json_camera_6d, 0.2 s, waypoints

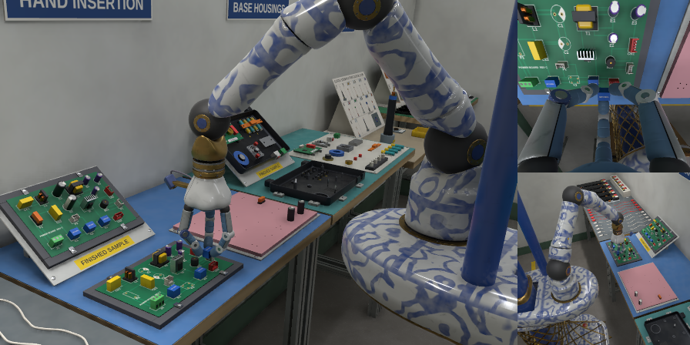R -100 144 1005, -5 95 31, 87 -11 48, 18, tips 0 -17 147, 15 9 146, -15 8 146. Base. Camera 510, 5 -95 -31
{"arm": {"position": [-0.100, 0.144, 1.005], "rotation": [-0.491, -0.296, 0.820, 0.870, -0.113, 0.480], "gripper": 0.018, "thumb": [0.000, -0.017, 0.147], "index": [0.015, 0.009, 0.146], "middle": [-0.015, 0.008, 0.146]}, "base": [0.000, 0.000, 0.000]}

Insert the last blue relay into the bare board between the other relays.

{"arm": {"position": [-0.133, 0.181, 0.964], "rotation": [-0.491, -0.295, 0.820, 0.870, -0.113, 0.480], "gripper": 0.004, "thumb": [0.000, -0.014, 0.146], "index": [0.012, 0.007, 0.145], "middle": [-0.012, 0.007, 0.145]}, "base": [0.000, 0.000, 0.000]}
